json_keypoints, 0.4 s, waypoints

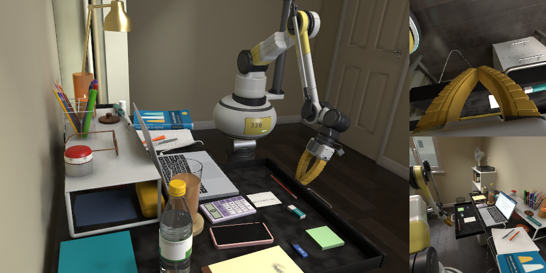R 604 -59 13, -1 -41 -91, 100 -1 0, 0. Camera 1458 -774 590, -87 33 -37, 33 94 5
{"arm": {"points": [604.9, -8.8, 121.8, 594.0, -58.4, 12.6, 614.0, -58.6, 12.5]}}

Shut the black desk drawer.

{"arm": {"points": [604.6, -12.9, 109.4, 593.9, -61.8, -0.1, 613.9, -61.9, -0.1]}}
